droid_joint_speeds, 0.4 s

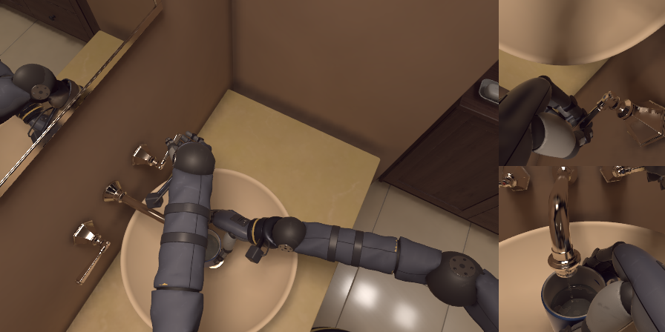R joints 66 -14 -91 40 -95 15 -146, 592 300 942, -17 67 -72, 91 39 15, 72, tips 14 -2 124, 20 85 125, 4 83 126, -13 95 121, -28 103 103. L joints 85 27 -87 47 70 -56 -122, 814 310 1063, 87 35 -35, 20 39 90, 0, tips 15 -41 123, 19 -52 125, 5 -57 124, -12 -61 120, -27 -55 109. Torso joints 769. Camera 417 266 1784, 37 -14 -92, -30 -95 3

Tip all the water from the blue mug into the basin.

[-0.01, -0.01, 0.01, -0.02, 0.02, 0.01, -0.03, 0.41, 0.000, 0.000, 0.000, 0.000, 0.000, 0.000, 0.000, 0.000, 0.000, 0.000, 0.000, 0.000, 0.000, 0.000, 0.000, 0.03, -0.50, -0.09, -0.81, 0.04, -0.36, -0.47, 1.00, 0.000, 0.000, 0.000, 0.000, 0.000, 0.000, 0.000, 0.000, 0.000, 0.000, 0.000, 0.000, 0.000, 0.000, 0.000, 0.000]
